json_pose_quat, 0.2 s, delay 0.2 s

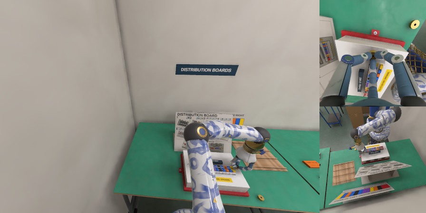R 425 -272 103, 2 1 -100, -94 34 -1, 10, tips 0 -11 145, 12 7 145, -12 8 145. Base. Camera 29 159 720, 86 6 -51, 7 -100 0
{"arm": {"position": [0.425, -0.272, 0.103], "rotation": [0.009, -0.572, 0.820, -0.001], "gripper": 0.010, "thumb": [0.000, -0.011, 0.145], "index": [0.012, 0.007, 0.145], "middle": [-0.012, 0.008, 0.145]}, "base": [0.000, 0.000, 0.000]}

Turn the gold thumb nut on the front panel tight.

{"arm": {"position": [0.426, -0.271, 0.100], "rotation": [0.008, -0.529, 0.849, 0.002], "gripper": 0.018, "thumb": [0.000, -0.020, 0.147], "index": [0.017, 0.009, 0.146], "middle": [-0.017, 0.010, 0.146]}}
